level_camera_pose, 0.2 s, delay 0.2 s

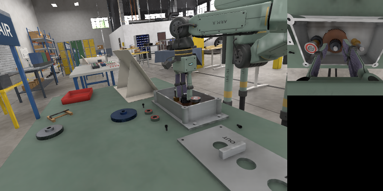R 141 207 604, 0 100 0, -34 0 94, 43. Base. Camera 1139, -4 30 95, 99 12 0
R535552401500600500466500594043 B500500500

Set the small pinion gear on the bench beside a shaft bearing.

R535552401500600500466500594000
